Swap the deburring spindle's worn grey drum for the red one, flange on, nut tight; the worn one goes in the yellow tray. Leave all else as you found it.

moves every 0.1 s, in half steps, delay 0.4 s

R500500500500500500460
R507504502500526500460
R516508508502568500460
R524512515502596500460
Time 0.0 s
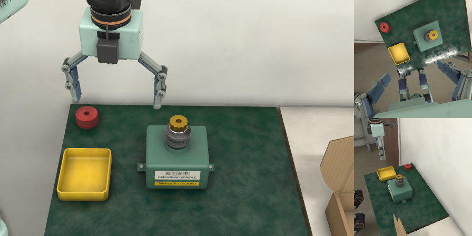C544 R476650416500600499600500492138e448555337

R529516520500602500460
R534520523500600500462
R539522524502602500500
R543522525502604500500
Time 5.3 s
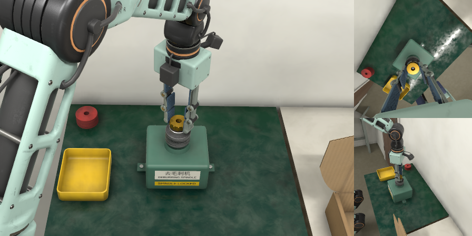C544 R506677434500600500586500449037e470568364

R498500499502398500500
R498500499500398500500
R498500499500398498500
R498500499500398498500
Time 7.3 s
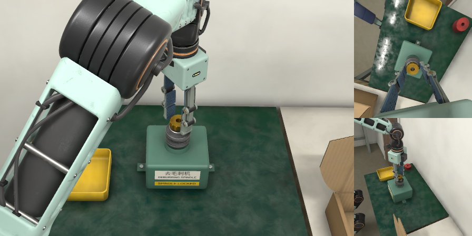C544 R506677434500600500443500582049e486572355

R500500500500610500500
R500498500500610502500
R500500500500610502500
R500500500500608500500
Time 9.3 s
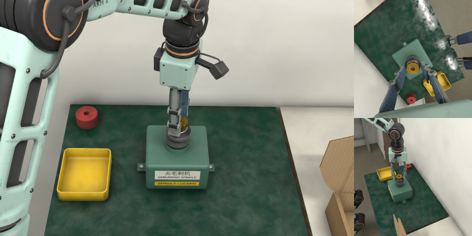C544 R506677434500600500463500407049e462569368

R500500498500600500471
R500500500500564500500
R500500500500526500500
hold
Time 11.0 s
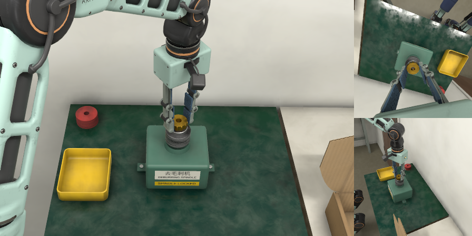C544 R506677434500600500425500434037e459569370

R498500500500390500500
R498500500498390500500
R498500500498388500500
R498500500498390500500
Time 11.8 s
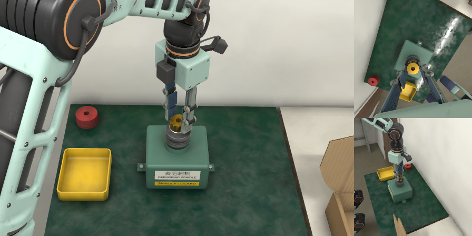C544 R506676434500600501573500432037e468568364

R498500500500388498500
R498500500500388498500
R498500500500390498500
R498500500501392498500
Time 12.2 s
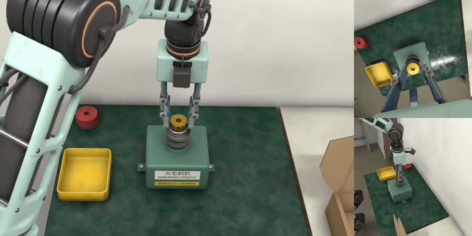C544 R506676434499600500600500508037e473569362

R498498500502390500500e527506483
R498498500502388500500
R498498500500390500500
R498496500500390500500
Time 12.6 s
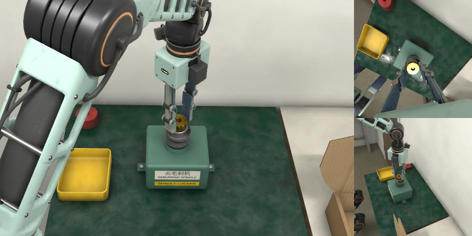C544 R506676434500600499560501580037e477570360

R498496500500398500500
R498496500500438500500
R498496500500478500500
hold
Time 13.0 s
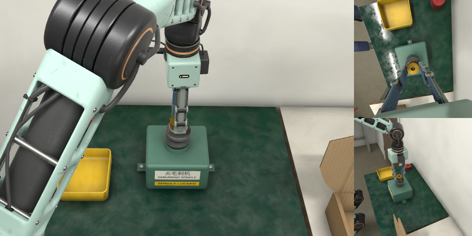C544 R506676434500600499481501598037e482571357

hold
R498498500500504500511
R498500500500512500500
R500502500500550500500
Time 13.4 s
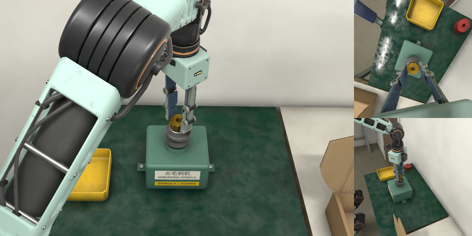C544 R506676434500600500437500577037e486572355

R502504500500590502500
R500500500500606502500
R500498500500608500500
R500500500500608500500
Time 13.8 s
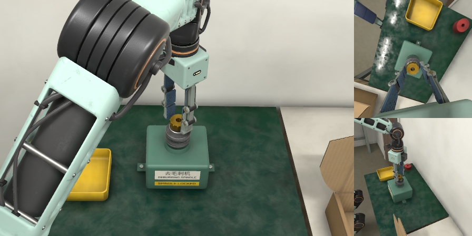C544 R506676434500600500439500580049e485572356

R500500498500608500500
R502500500500610500500
R500500500500610500500
R500500500500610500500
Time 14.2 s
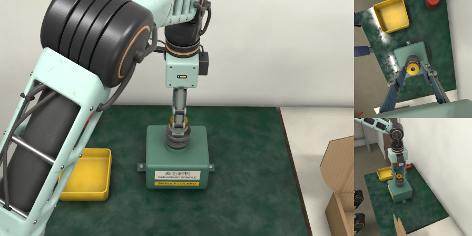C544 R506676434500600500509500600049e480570358

R500500500500610500500
R500500500500608502500e487498507
R500500500500610502500
R502500500500610500500
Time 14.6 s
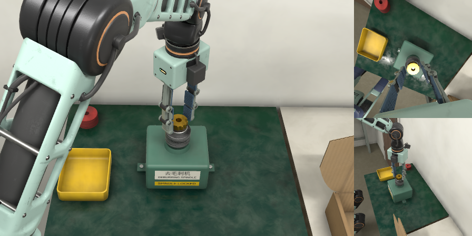C544 R506676434500600500580500561049e475569361

R500500500500610500500
R500500500500608500500
R500500500500608500500
R500500500500608500500
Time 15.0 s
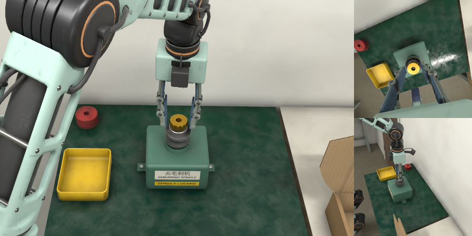C544 R506676434500600500598500482049e471569363

R500500500500610500500
R500500500500610500500
R500500500502608500500
R500500500502610500500
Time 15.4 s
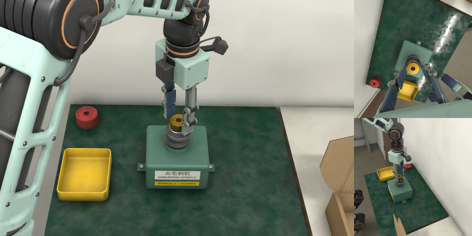C544 R506676434500600500553500415049e466568365

R500500500500608502500
R500500500500608502500
R500500500500610500500e483502508
R500500498500610500500
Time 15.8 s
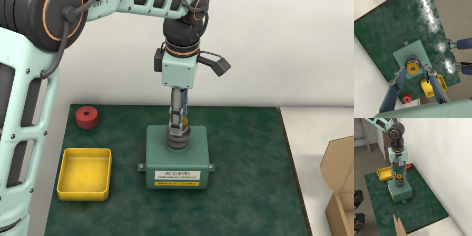C544 R506676434500600500473500404049e462569368

R502500500500602500471
R500500500500566500500
R498500500500526500500
R500500500500506500500
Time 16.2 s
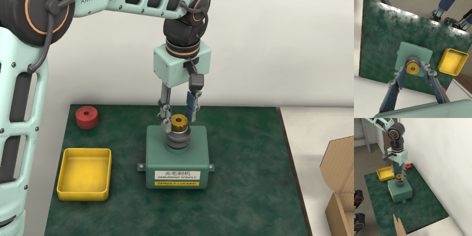C544 R506676434500600500411500455049e458569370

hold
hold
hold
hold
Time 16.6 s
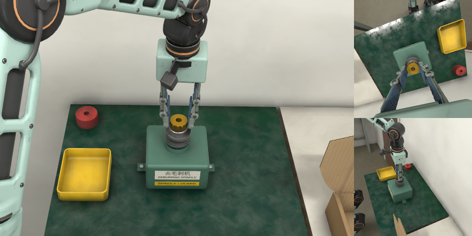C544 R506676434500600500400500504038e455570372

R498500500500452500500
R498500500500406500500
R498500500500392500500
R498500500500390500500
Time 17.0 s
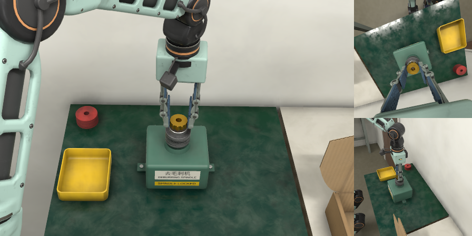C544 R506676434500600500400500505037e455570372

R498500500500388498500
R498500500500390498500
R498500500500388500500
R498500500500392500500
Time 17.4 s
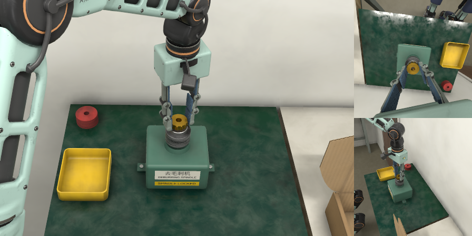C544 R506676434500600500412500452037e458569370

R498500500500392500500
R498500500500390500500
R498500500500390500500
R498500500498390500500
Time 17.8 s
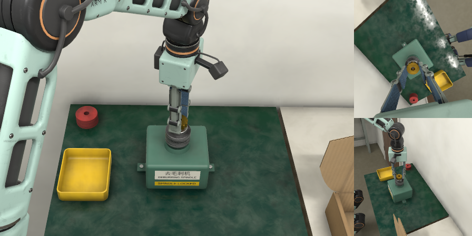C544 R506676434500600500478500402037e462569368

R498500500498390500500
R498500500498390500500
R498500500500390498500e526502488
R498500500500390498500
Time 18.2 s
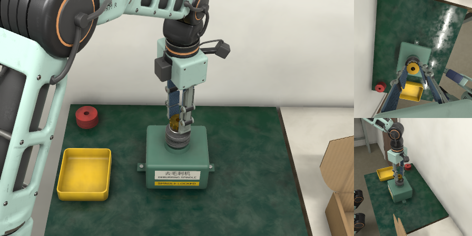C544 R506676434500600500557500418037e466568365

R498500500500390498500
R498500500500390498500
R498500500500390498500
R498500500500388498500
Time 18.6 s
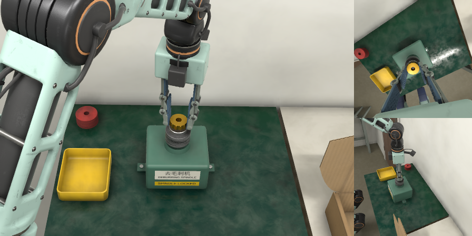C544 R506676434500600500599500488037e471568362

R498498500500388498500
R498498500500390500500
R498498500502392500500
R498496500502392500500
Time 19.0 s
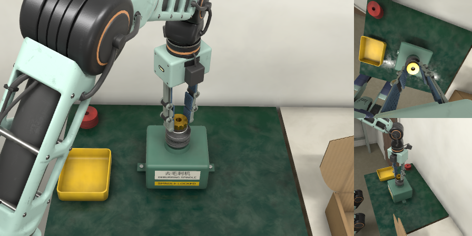C544 R506676434500600500576500565037e476569360

R498496500500390500500
R498496500500398500500
R498496500500436500500
R498496500500478502500
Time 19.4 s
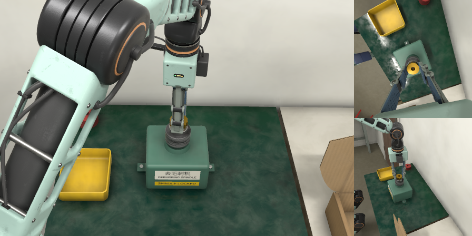C544 R506676434500600500502500600037e481570358

hold
hold
R498498500500504500511
R498500500500512500500
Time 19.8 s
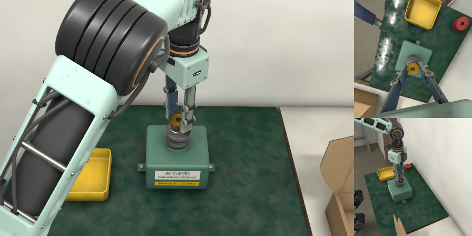C544 R506676434500600500438500579037e485572356

R498500500500550500500
R502502500500590502500
R500500500500608502500e483494506
R501500498500608500500
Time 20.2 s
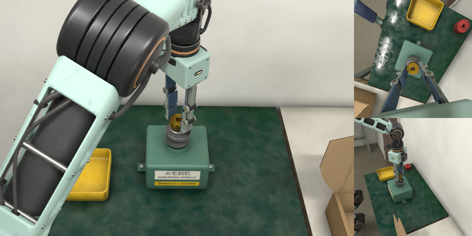C544 R506676434500600500437500578038e485572356

R502500500500610500500
R500500500500610500500
R500500500500610500500
R500500500500610500500
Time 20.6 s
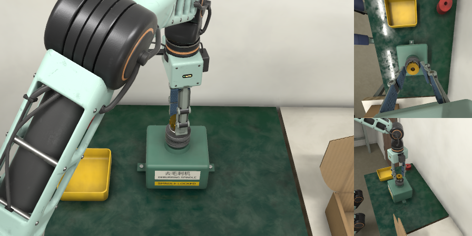C544 R506676434500600500488500599048e482571357

R500500500500610500500
R500500500500610500500
R500500500500610502500
R500500500500608502500
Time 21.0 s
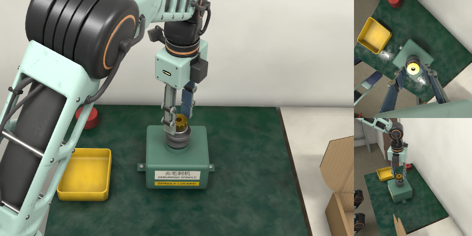C544 R506676434500600500565500576048e477569360

R500500500500608500500
R500500500500610500500
R500500500500610500500
R500500500500608500500
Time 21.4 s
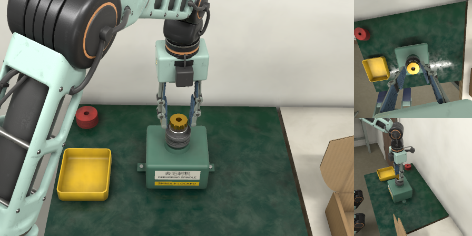C544 R506676434500600500600500502048e472569362

R500500500500610500500
R500500500500610500500
R500500500500610500500e485500508
R500500500500608500500
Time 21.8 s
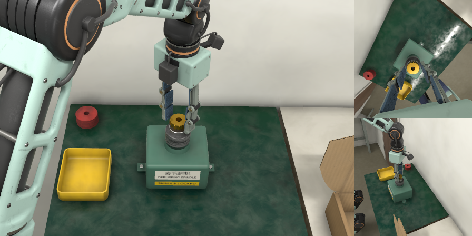C544 R506676434500600500570500428048e467568365

R500500500500608500500
R498500500502608500500
R500500500502608500500
R502498500500610500500
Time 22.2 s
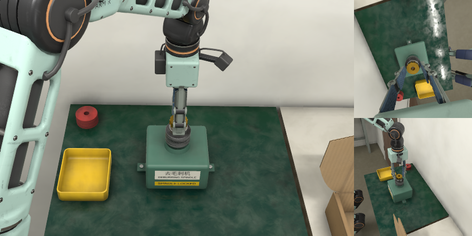C544 R506676434500600500493500400048e463568367

R500500500500610502500
R500500500500602500471
R500500500500564500500
R500500502500526500500
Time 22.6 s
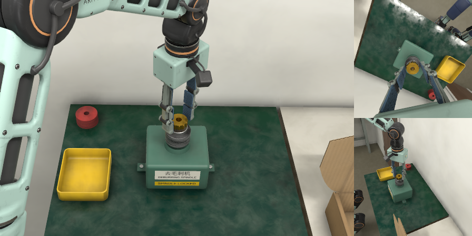C544 R506676434500600500422500437048e459569369

R500500498500506500500
hold
hold
hold
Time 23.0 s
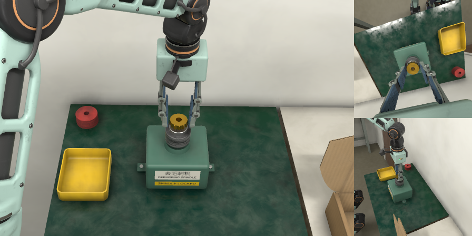C544 R506676434500600500400500502039e455570372

hold
R500500498500452500500
R500500498500406500500
R500500498500392500500
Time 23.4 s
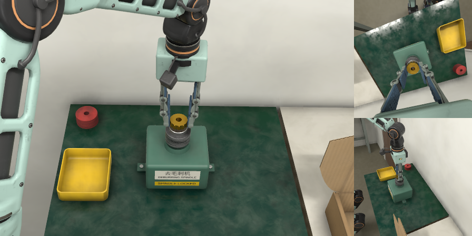C544 R506676434500600500400500505037e455570372

R500500498500388498500
R500500498500386498500
R500500500500388498500
R500500500500390498500
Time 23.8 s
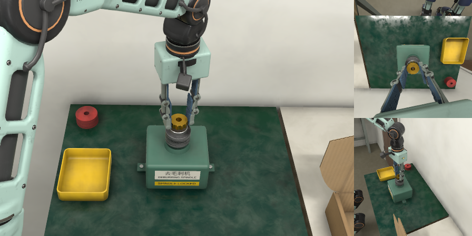C544 R506676434500600500408500462037e457569371

R500500500500390500500
R500500500500388500500
R500500500500390500500e525498486
R500500500500392500500
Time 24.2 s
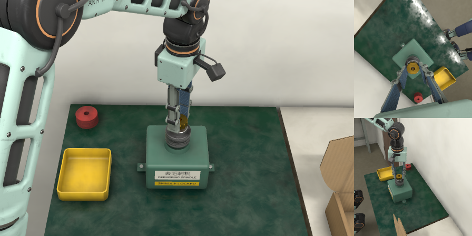C544 R506676434500600500467500405037e461568368

R500500500500390500500
R498500500500390498500
R498500500500390498500
R498500500498390499500
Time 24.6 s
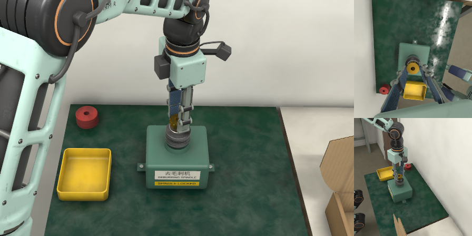C544 R506676434500600500549500413037e466568365

R498500500498388499500
R498500500500388498500
R498500500500390498500
R498500500500390498500
